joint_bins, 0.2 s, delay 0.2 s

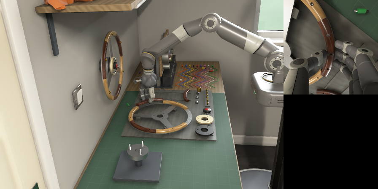R joints 12 56 11 69 -31 63 46, 753 -86 65, 4 -5 -100, 49 -87 6, 19, tips 0 -21 176, 30 18 178, 0 21 178, -30 19 177. Torso joints 812. Base. Camera 473 1546 879, 18 -89 -43, -98 -17 -6

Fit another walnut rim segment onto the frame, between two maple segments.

128 130 128 127 128 127 129 7 128 128 128 128 128 128 128 128 128 128 128 128 128 128 128 128
